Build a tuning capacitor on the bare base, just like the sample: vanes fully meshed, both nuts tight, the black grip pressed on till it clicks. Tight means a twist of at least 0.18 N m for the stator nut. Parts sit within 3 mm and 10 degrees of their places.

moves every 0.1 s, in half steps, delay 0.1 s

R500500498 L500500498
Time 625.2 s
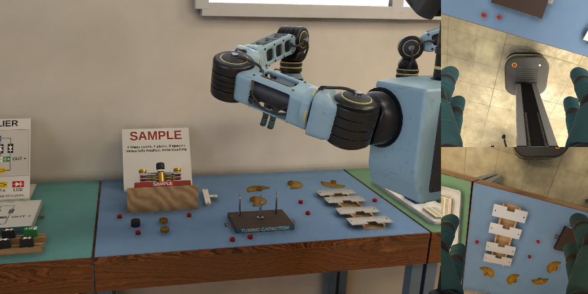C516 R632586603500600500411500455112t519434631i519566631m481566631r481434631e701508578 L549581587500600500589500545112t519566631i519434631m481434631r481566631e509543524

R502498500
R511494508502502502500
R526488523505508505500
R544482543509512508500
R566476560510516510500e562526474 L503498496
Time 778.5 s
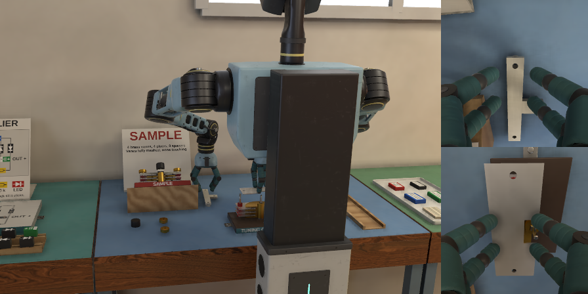C516 R537646634501600500519500402034t518475631i519525631m481525631r481475631e611592652 L490667688500600500599500512031t519524631i519476631m481477631r481523631e457580626

R491506496 L502522498
R496508497 L502516498
R500508498
R500510498 L500504498
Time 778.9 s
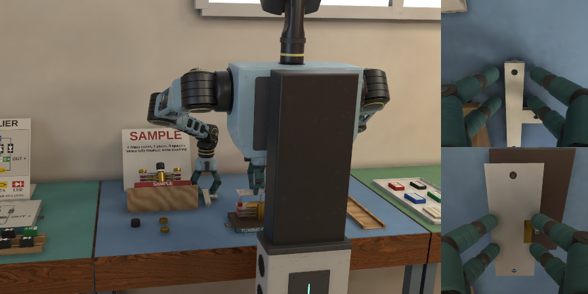C516 R535647634500600500520500402034t518475631i519525631m481525631r481475631e609592652 L490670688500600500599500512031t519524631i519476631m481477631r481523631e459582626

hold
hold
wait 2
R500506498 Lt500489500i500511500m500512500r500489500
R500512498
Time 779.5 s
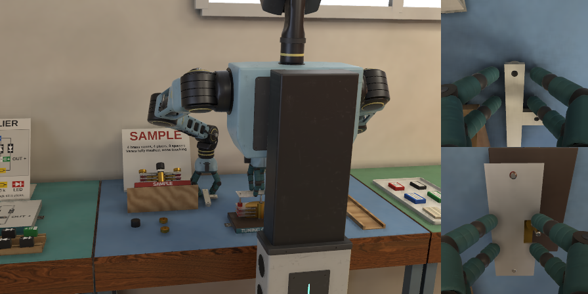C516 R535648634500600500520500402034t518475631i519525631m481525631r481475631e609593652 L490671688500600500599500512031t519524631i519476631m481477631r481523631e459583626

R500518498 Lt500489500i500512500m500511500r500489500
R502518498 Lt500498499i500505498m500505498r500495498
R502516498 Lt500493496i500513494m500514493r500487494
R502512498 Lt500487493i500521489m500522488r500479489
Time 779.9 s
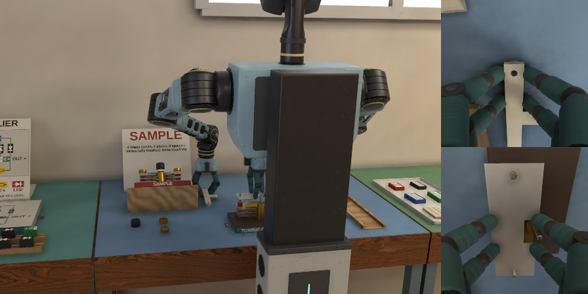C516 R535650634500600500520500402034t518475631i519525631m481525631r481475631e609594651 L490671688500600500599500512016t519516632i519483632m481484632r481516632e459583626

hold
Li500519491m500520490
hold
hold
R498502498
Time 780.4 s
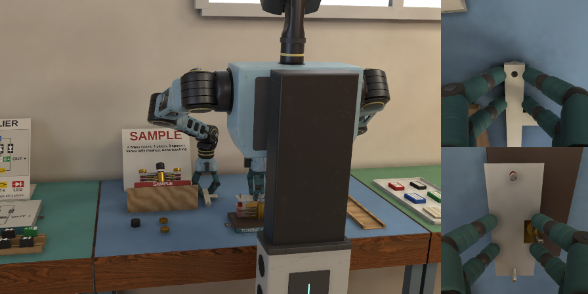C516 R535652634500600500520500402034t518475631i519525631m481525631r481475631e609594651 L490671688500600500599500512014t519515630i519485630m481485631r481515631e459583626

R496502497
hold
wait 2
R502500498
hold
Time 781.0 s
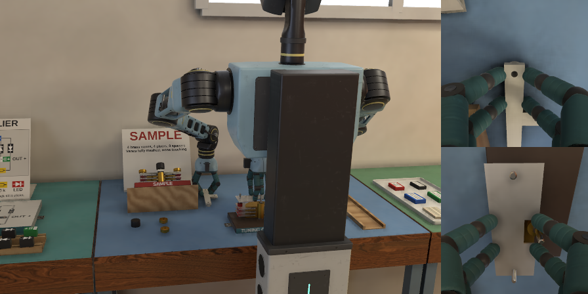C516 R535652634500600500520500402034t518475631i519525631m481525631r481475631e609594651 L490671688500600500599500512014t519515630i519485630m481485631r481515630e459583626

hold
hold
R502506498
R502514498
R502518498
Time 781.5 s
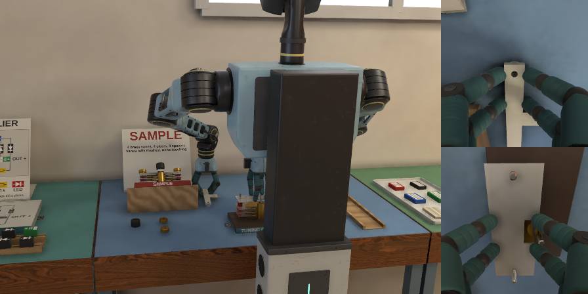C516 R535652634500600500520500402034t518475631i519525631m481525631r481475631e609594651 L490671688500600500599500512014t519515630i519485630m481485631r481515630e459583626

R502516498
hold
hold
R500502498
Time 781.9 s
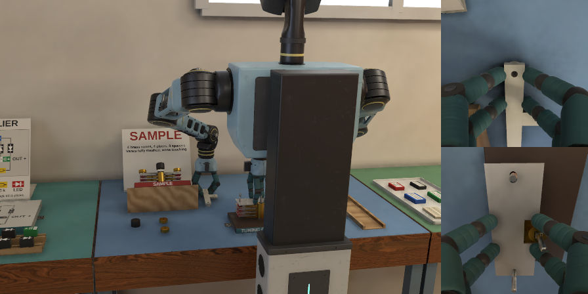C516 R535655634500600500520500402034t518475631i519525631m481525631r481475631e609595650 L490671688500600500599500512014t519515630i519485630m481485631r481515630e459583626

hold
hold
hold
hold
R502498498t500513496i500479493m500479493r500520493 Lt500482491i500528484m500529483r500471483
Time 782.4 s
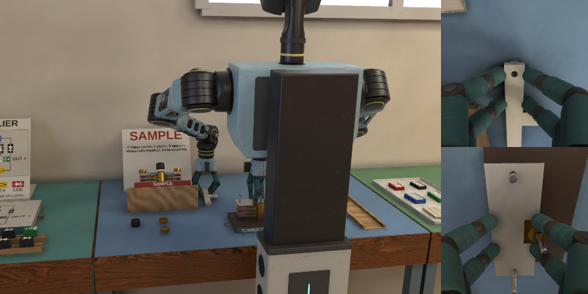C516 R535655634500600500520500402034t518475631i519525631m481525631r481475631e609595650 L490671688500600500599500512014t519515630i519485630m481485631r481515630e459583626

Rt500505499i500490497m500490497r500509497 L500496498t500480490i500531482m500532481r500468481
Rt500495500i500503500m500503500r500497500 L501484496i500532481r500468480
R500496498t500492500i500508500m500508500r500492500 L504466493500502500500
R500494498t500491500i500509500m500509500r500491500 L516442481500512500500
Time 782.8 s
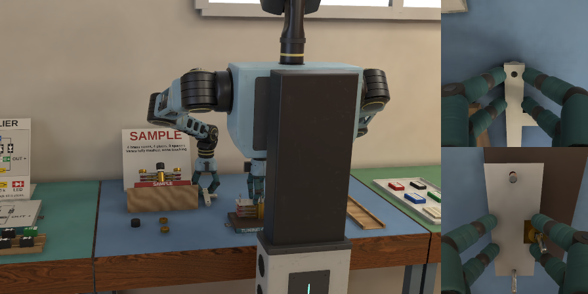C516 R535655634500600500520500402035t518474630i519525631m481525631r481474631e609595650 L490670688500600500599500512014t519514630i519485630m481485630r481515630e459582626

R500490498t500495500r500493500 L529422465500528500500
R502472498i500503500m500503500r500497500 L546412444500548500500
R506450499 L562410424498568500500e460448488
R525420509 L575418411498580500500e473452495
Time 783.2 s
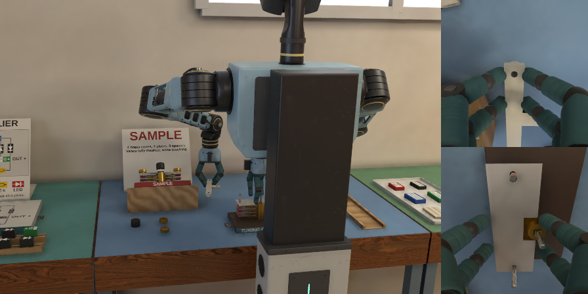C516 R535653634500600500520500402050t518467631i519533631m481533631r481467631e609595651 L495658683500600501600500495014t519514630i519485630m481485630r481515630e453577625

R549400520500500502500 L584428402498588500500
R586398537499500504500 L591440398498590500500
R619408550499500504500 L594450396498592502500
R641430560499500504500 L598460395498590502500
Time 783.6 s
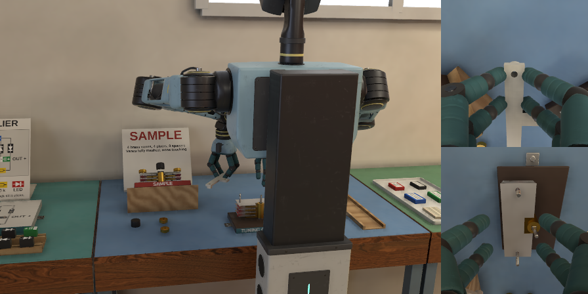C516 R543638638498600500520500402050t518467631i519533631m481533631r481467631e616589653 L508647668500600501587501450014t519514630i519485630m481485630r481515630e449570624

R656452565499500506500e673434438 L600470395498590502500
R662474569499500506500e672430414 L604480394496588499500
R664490569499500506500 L604490396498584500500
R654508565499500504500 L599500401498574500500
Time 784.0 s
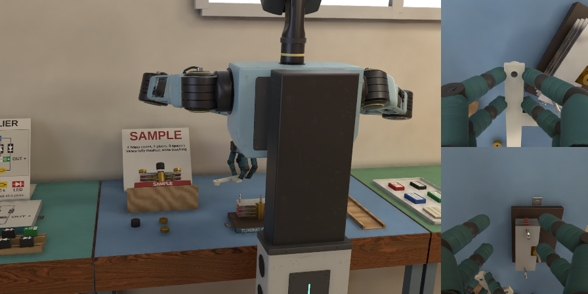C516 R567630648494600499520500402050t518467631i519533631m481533631r481467631e643579645 L524642652500600501552501415014t519514630i519485630m481485630r481515630e453567627

R637520558499500504500 L589508409498562500500
R607528546 L572514426498542500500
R577530532 L552516443498524498500
R543520519 L529512465
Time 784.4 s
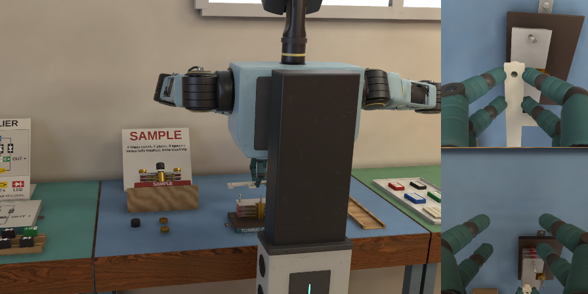C516 R589633658491600498520500402050t518467631i519533631m481533631r481467631e662570629 L538643638499600501522501403014t519514630i519485630m481485630r481514630e463569632

hold
R506502501
hold
L501500496500500500500
